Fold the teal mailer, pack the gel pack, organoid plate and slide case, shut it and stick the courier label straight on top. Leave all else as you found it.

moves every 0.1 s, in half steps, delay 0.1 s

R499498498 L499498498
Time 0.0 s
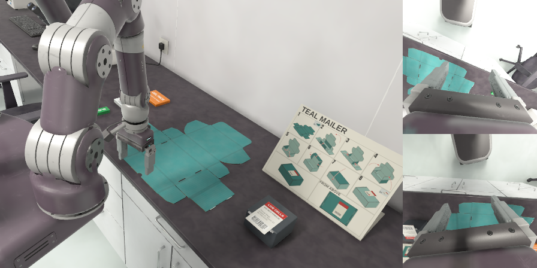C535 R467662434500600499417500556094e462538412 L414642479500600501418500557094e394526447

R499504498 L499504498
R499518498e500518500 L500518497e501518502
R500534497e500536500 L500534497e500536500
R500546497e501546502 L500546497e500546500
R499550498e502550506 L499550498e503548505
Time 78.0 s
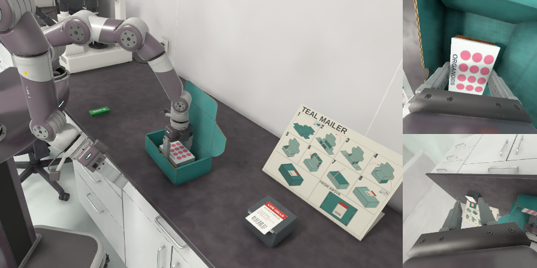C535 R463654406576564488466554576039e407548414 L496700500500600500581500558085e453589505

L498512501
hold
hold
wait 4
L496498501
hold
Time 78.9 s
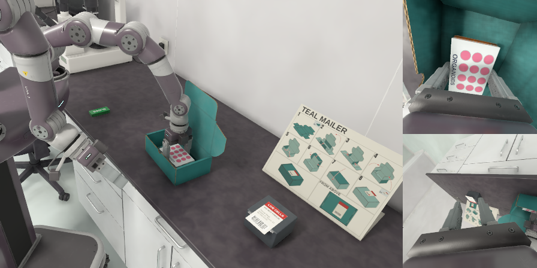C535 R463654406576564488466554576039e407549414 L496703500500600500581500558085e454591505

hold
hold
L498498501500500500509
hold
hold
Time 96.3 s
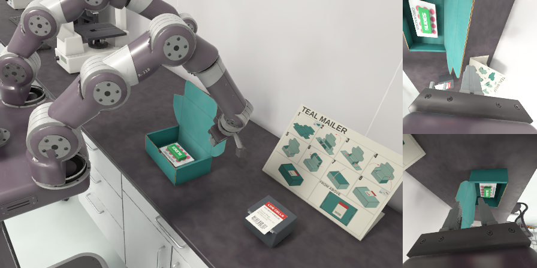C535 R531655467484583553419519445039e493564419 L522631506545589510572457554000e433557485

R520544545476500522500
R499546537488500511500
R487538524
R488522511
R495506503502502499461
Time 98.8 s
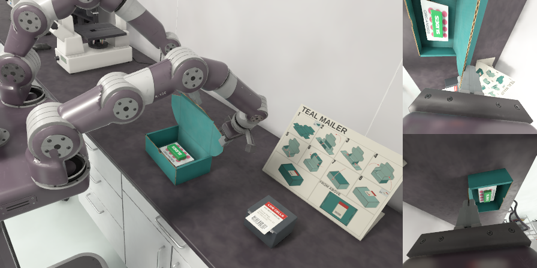C535 R534666477472587542418501443002e497579427 L510642499547588510571456554000e427552482

L481558494
L486558498
L487558499
L490556500
L494550499
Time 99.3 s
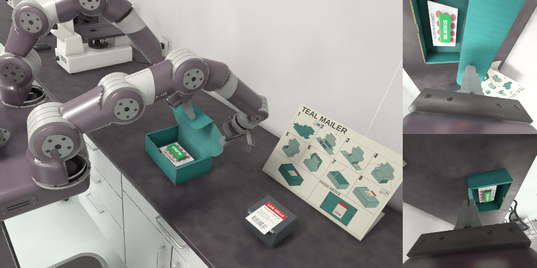C535 R534666477472586542418501443002e497579427 L507656497547588509571456555000e431559482

L496534498
hold
hold
hold
L459492490501498487500
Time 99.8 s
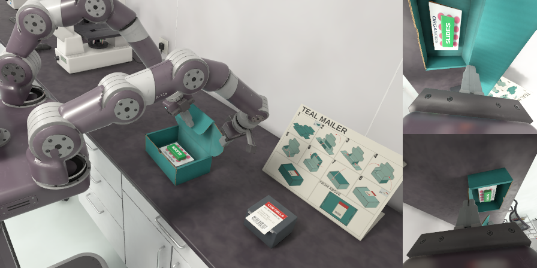C535 R534666477472586542418500443002e497579427 L507662497546588509572457555000e433561483

L417484487503496473500
L399482503507494468500
L404484527510492469510
L411488554514490471500
L419492570515490477511
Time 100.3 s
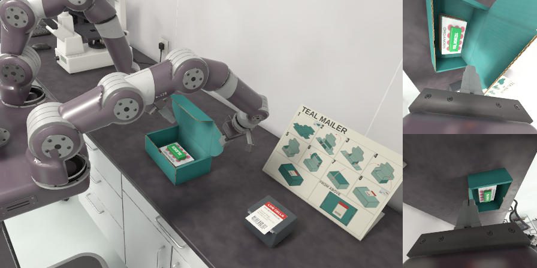C535 R534666477472587541417500444002e497579427 L486658499565574516556438555010e418553483

L426492579514490482500
L431492586512492486510
L439490590506498491500
L449490590498506497510
L468488589484518502500
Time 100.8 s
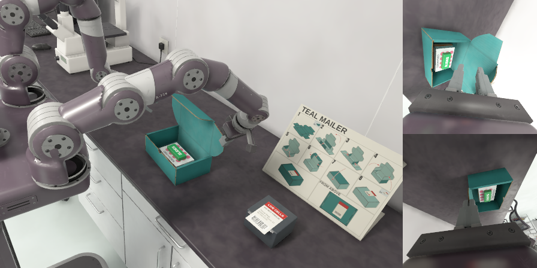C535 R534666477472587541417500443002e497579427 L468656521574563525545427551040e408554498

L486488584470526506500
L507488569466528517500
L527490552463528527500
L542490541463526531500
L548492537464522535500
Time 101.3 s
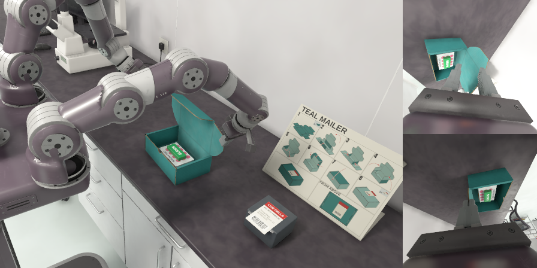C535 R534666477472587541417500444002e497579427 L469654540566575488566451556040e409554517

L553500536466516542500
L554510535469508546500
L552530522479504542500
L548546505484502533500
L535550487490500517500
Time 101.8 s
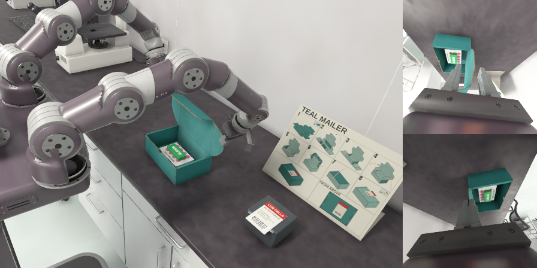C535 R534666477472587541418500443002e497579427 L483657549532586461583495556040e426578527

L518542480
L506522484
L499504491502500499460
L499498498
hold
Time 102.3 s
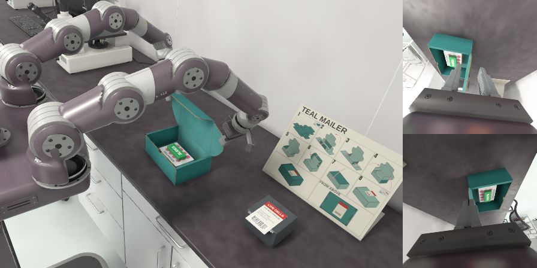C535 R534666477472587541417500444002e497579427 L487664546528587459583500556017e429583526

hold
hold
hold
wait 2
R487498499502514496500 L490500493500484497500
R478498496504530495500 L482500486502468496500
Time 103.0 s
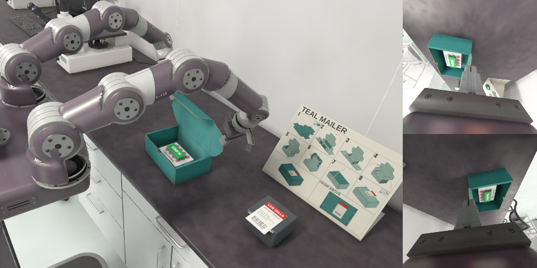C535 R534666477472587541417500445002e497577427 L488664547529587459582499557002e428580526

R470500492505536497500 L479500481500462497500
R471500494505536497500 L481500479500462497500
R473500497505536497500 L483500480500464497500
R472500495505538497500 L484500477500464497500
R472500495506536498500 L485500476499464496500
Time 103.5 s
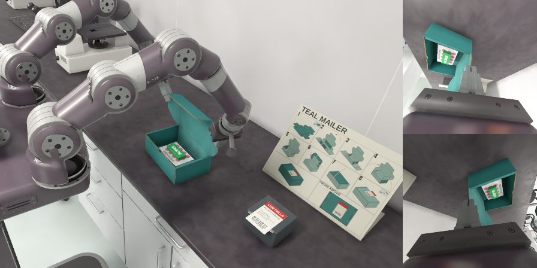C535 R528666475492586551403505476002e490564424 L483665543545585474557494582002e422566521

R470500496506534498500 L487502475499464496500
R472502498508536497500 L489502474499464496500
R472502498508534497500 L488502472499466496500
R471502501509532496500 L488504472500466493500
R471504501509534496500 L488506472499466491500
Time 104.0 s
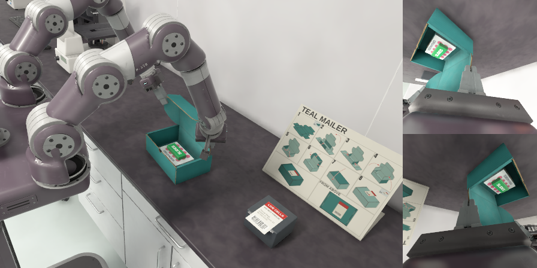C535 R522667474513582555401508511002e483559424 L480665538557582493525491596002e419560514

R471504501509534496500 L489506471499468491500
R471506501509534496500 L489508471499468491500
R471506504511534495500 L492508471500468490500
R473506504512532496500e476506525 L493508473499468488500
R475506506512532496500e480510527 L494508475497468490500e503508483
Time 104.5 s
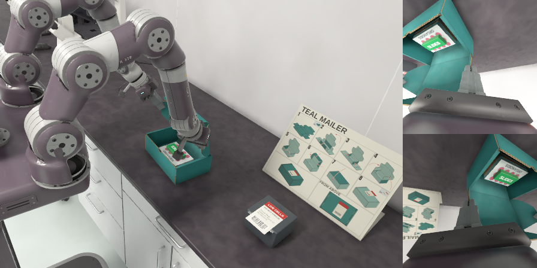C535 R516669474535577554411510544002e474560428 L478667531564576514491490599002e418561504

R476508507512532496500 L496508473497468490500
R477506509515532497500 L499508474498466487500
R476506507515532497500 L499508474498468487500
R479506508515532497500 L497508475498470487500
R480508509517532496500 L498510477497468485500
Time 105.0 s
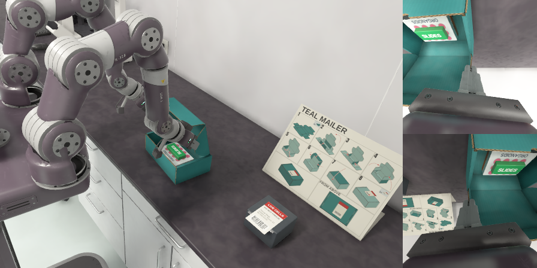C535 R510671476554569548430506571002e467564437 L477669525565568533459494591002e423564495

R480510509518530494500 L499512478497470482500
R481512504519524492500 L496514481501476480500
R480520497520512483500 L490522485508486477500
R481526491520504473500 L485528486516496471500
R483530490522502469500 L484532487520500469500
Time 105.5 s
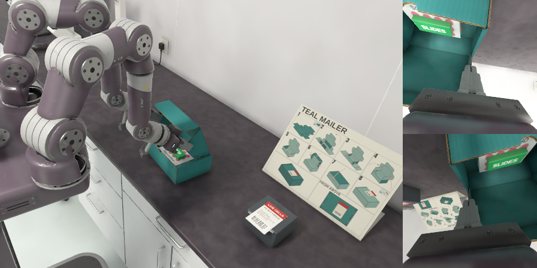C535 R505675477570554546446498584002e462578447 L476674521569554549441502581002e430577489

R486532490522500469500 L485532489521500471500
R487532492520500469500 L487534492521500471500
R489530491520500469500 L487532492518500470500
R491518494513500481500 L491520494512500482500
Le492522496
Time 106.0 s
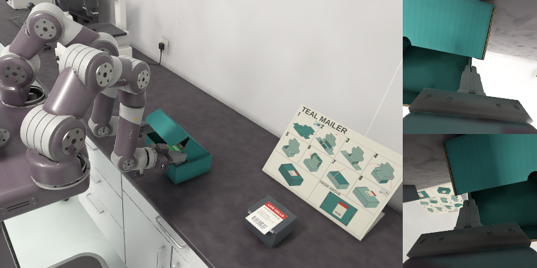C535 R502684475581524554445498583002e460603453 L473682519579524556441502581002e434602487

R499496498 L498500497499500498500
hold
hold
hold
hold
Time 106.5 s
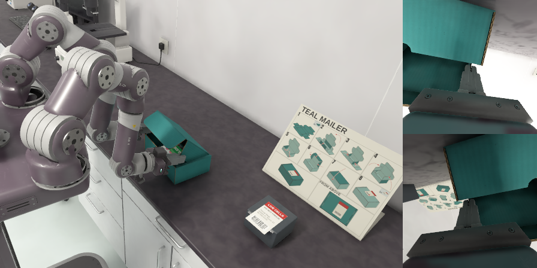C535 R502684474581523554445498583002e460603453 L473683518579523557442502581002e433602486

R500496497
R502496496
hold
hold
hold
L497498500499500498510
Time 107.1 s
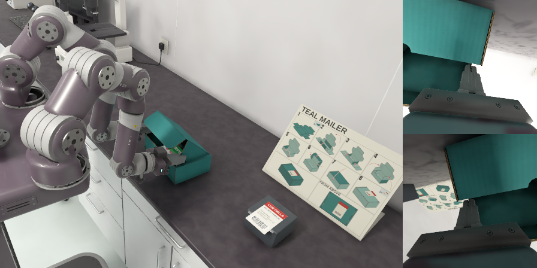C535 R502684474581523554445498583002e460603453 L473683518579523556442502581002e433602486

hold
hold
hold
L487494489
L464488474
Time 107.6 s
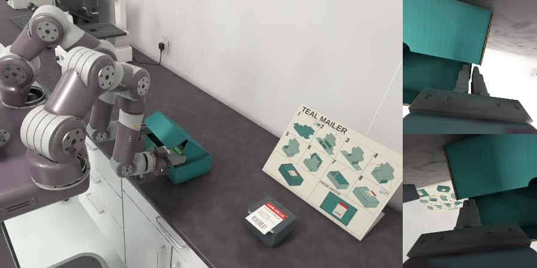C535 R502684474581524554445497584002e460603452 L473683518579523556442503581012e433602486

L443480482503500508500
L424470514509502520500
L431458537513508535500
L455444540510512545500
L477434533507516551500
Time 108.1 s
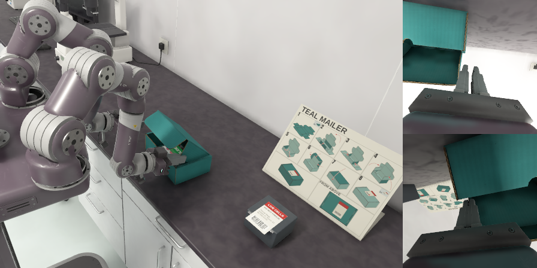C535 R503684474581523554445497584002e460603452 L457675520576534555446487583012e425585494

R499498498 L490432524505520553500
L500436514502524550511
L511442505500528549500
L518444494502532548520
L525450487502536545500
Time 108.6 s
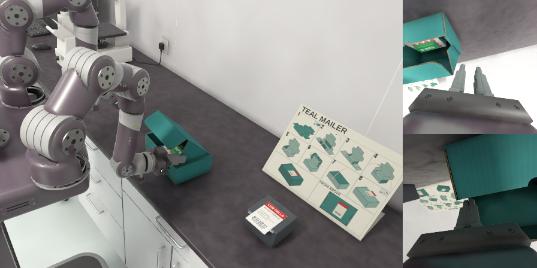C535 R503684474581523554445497584002e460603453 L457659525563565541476466591034e409552493

L531456481501538543511
L533462474501538543500
L537470466499540540511
L543480460499544537500
L544494452500546534511
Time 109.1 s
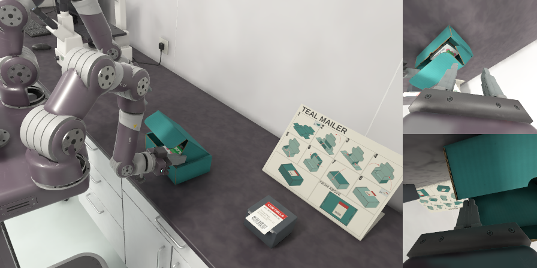C535 R503684474581523554445497584002e460603453 L465650518545587523523464590056e406542487

L549506441498546531500
L551514434499548530500
L550522432499548530500
L549536434499546530500
L550554435502542530500
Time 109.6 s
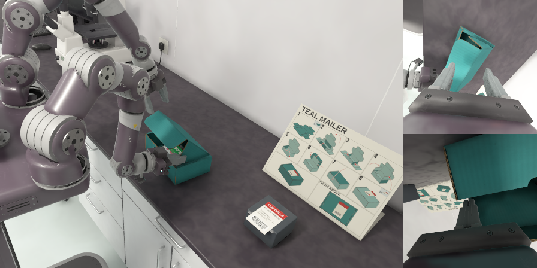C535 R503684474581523554445497584002e460603453 L479653503522597508568479570067e422549484

L538550451505530524500
L517528476503514510500
hold
hold
L497498500499500498500
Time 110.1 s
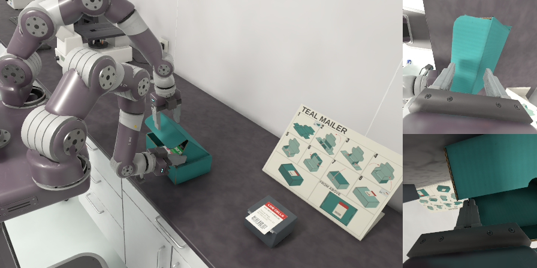C535 R503684474581523554445497584002e460603453 L485662495510599507582488556067e431556482

hold
hold
L503512500
L505526504502500499500
L505532504502500496500
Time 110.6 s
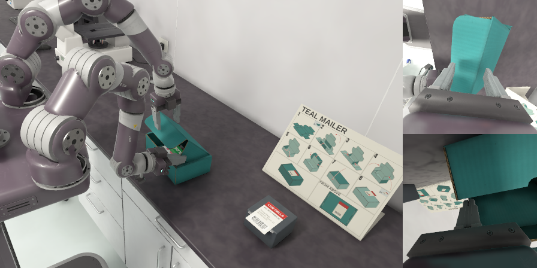C535 R503684474581523554445497584002e460603453 L486664495510599507582488556067e433558482

R497498500502500499510 L505528504
L501516502
hold
hold
R500498500
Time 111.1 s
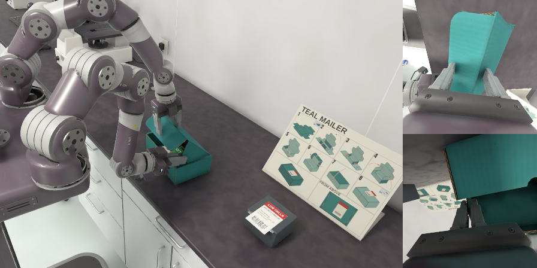C535 R502684474581523554445497584012e460603453 L487668496512599508582486556067e435561483

hold
R495496496
R469490480
R452486460498500497500 L500502500
R474486433486494488500 L502512503502500499500
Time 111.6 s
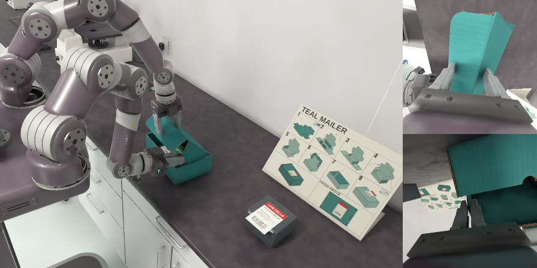C535 R497683470581523554445498584012e456603453 L487669496512599508582486556067e435561483

R511492411475492479500 L507522507503500498500
R537498410465494471500 L516528508
R544500420457498467500e575520429 L519526509e512514504
R543502430454502466500 L518522512500500497500
R542502435451504466505 L513520511504500495500
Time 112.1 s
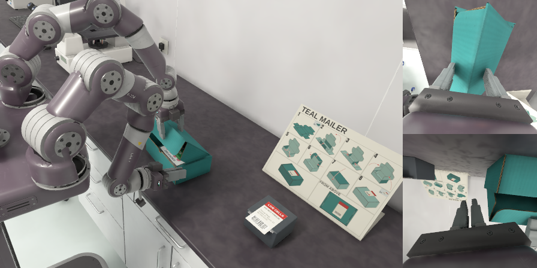C535 R505682449584519550447539575012e474607438 L491675498513599509582484556067e439566484

R544502434451502469500 L502522506507500490500
R547502435452500470504 L493528500512500482500
R556506433452496470500 L489534495515498480497
R563508430452490470504 L487534492513500481496
R571508430456480472500 L490522493508500487500
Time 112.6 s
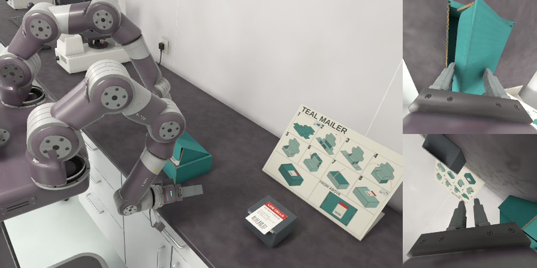C535 R520684432588515545462580547025e490610411 L491682499528594519578466553064e437570481

R575510429459472473504
R577512433466466473500 L495502496
R579512434471462474500
R580512436474460474500
R578514437477458475500 L497500500498500501503
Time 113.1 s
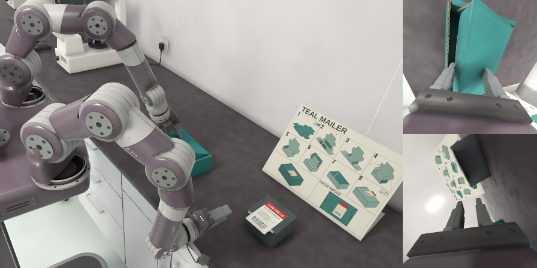C535 R541687414574510566478597511029e494613376 L490683498530593521577464553064e435572480

R578514437480458472500
R570512443484462474500 L497500500500500500497
R542508465488476484500e482558486
R513502491
R500496503500500500500
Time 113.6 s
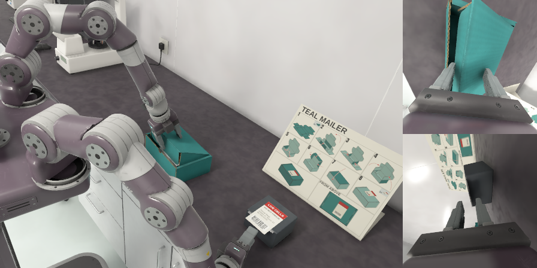C535 R556691402555507583495600495029e493626367 L490683498530593521577464553065e435572480

R498496504
hold
hold
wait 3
R495496503 Le497504500
hold
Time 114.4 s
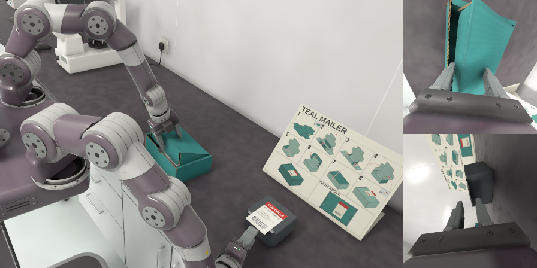C535 R556690403555507583495600496029e493626367 L490683498530593521577464553065e434572480

hold
hold
hold
L494504499494500509500
L492508496489498515504
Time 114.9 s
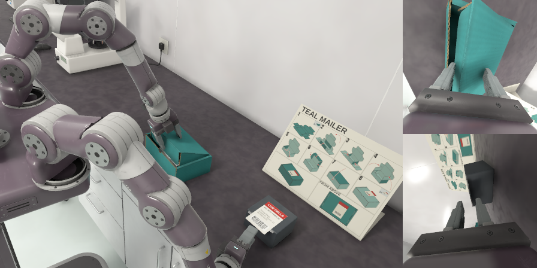C535 R556690403555507583495600496029e493626367 L490683498528594519578466553065e436571481

L488514494488498518500
L485516493488500518511
L484518492489500515500
L484518492489500513508
R496498501 L484518492493500510500
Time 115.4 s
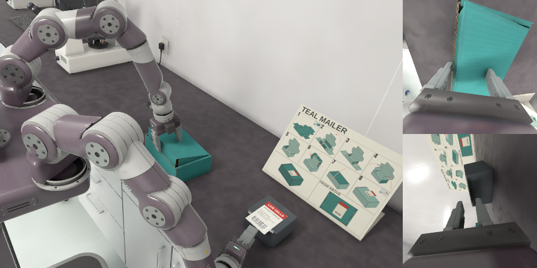C535 R556690403555507583495600496029e493626367 L487687496515598510581482556087e442572483

L488518494495500506503
L490518497498500504500
L493514497
L494512499
L494510499
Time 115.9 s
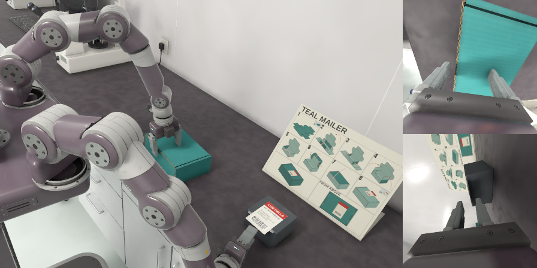C535 R556691403555507583495600496029e493626367 L487690495512599508581485557090e444575484

hold
hold
R509498516 L499466506493500500500
R520500532 L505432514488500496500
R520498535 L515428538485502493500
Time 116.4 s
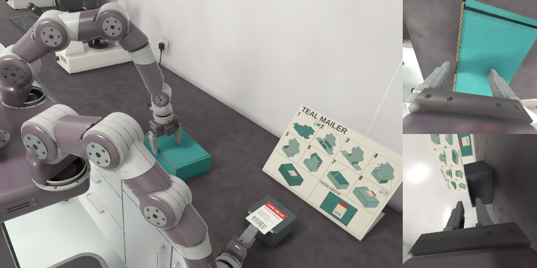C535 R558691406555507583495600496029e494627370 L487684496513599504581487557090e441570486

R512498528 L522448563487502495460
R512500524 L526466577487502495460
R512500521 L527476584485502493460
R508498514 L526480585487502492460
L521484578490500493461
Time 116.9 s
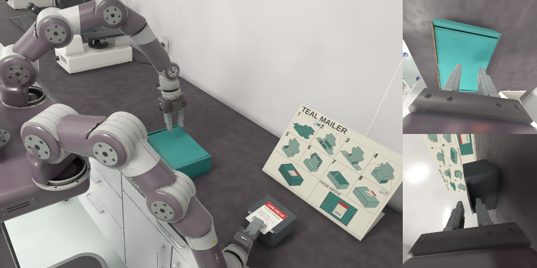C535 R562691412555507583495600496029e496628374 L494675516519598491582490557009e438571500

L513488550495500496500
L502494516
hold
R497498500500500500471
hold
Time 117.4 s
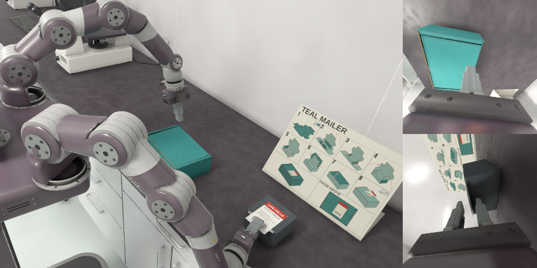C535 R562691412555507583494600496029e496628374 L496674522520597489582490557000e437573504

hold
hold
L498500501
hold
hold
